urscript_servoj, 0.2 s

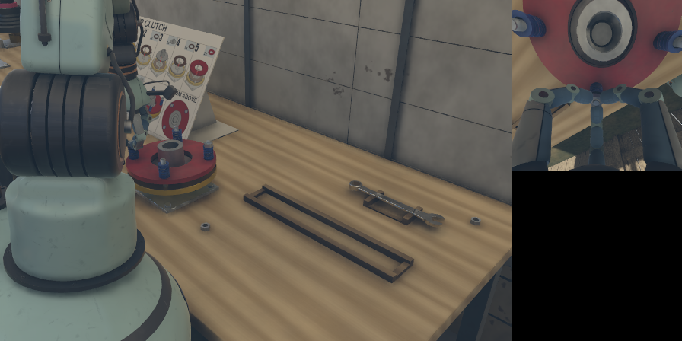R joints -53 24 122 -12 30 -137, 228 330 107, 0 0 -100, -94 -35 0, 13, tips 0 -15 132, 12 7 132, -13 7 132. Torso joints 285. Base. Camera -217 -504 544, 61 63 -48, 72 -70 0
servoj([-0.9320, 0.4246, 2.1329, -0.2100, 0.5167, -2.3830])
rq_move(232)
set_thumb([0.000, -0.015, 0.132])
set_index([0.012, 0.007, 0.132])
set_middle([-0.013, 0.007, 0.132])
set_torso([0.285])
set_base([0.000, 0.000, 0.0000])

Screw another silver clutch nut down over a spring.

servoj([-0.9319, 0.4249, 2.1325, -0.2095, 0.5169, -2.2787])
rq_move(255)
set_thumb([0.000, -0.009, 0.129])
set_index([0.006, 0.003, 0.128])
set_middle([-0.006, 0.003, 0.128])
